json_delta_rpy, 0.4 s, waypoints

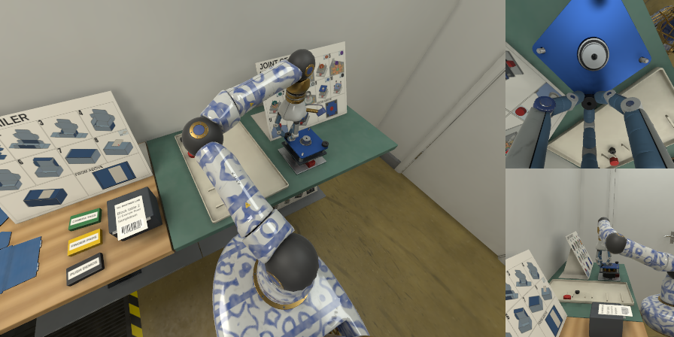R 434 -243 101, 0 -1 -100, -34 94 0, 18, tips 0 -18 146, 14 8 146, -15 8 147. Base. Camera 6 118 613, 54 -27 -80, -45 -89 0

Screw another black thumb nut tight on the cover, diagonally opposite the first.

{"arm": {"position": {"x": 0.0, "y": 0.0, "z": 0.7}, "rotation": {"roll": 0.1, "pitch": -0.1, "yaw": 19.3}, "grip": 0.15, "thumb": {"thumb_x": 0.0, "thumb_y": -2.2, "thumb_z": 0.1}, "index": {"index_x": 1.0, "index_y": 0.2, "index_z": -0.1}, "middle": {"middle_x": -1.4, "middle_y": 0.5, "middle_z": 0.1}}}
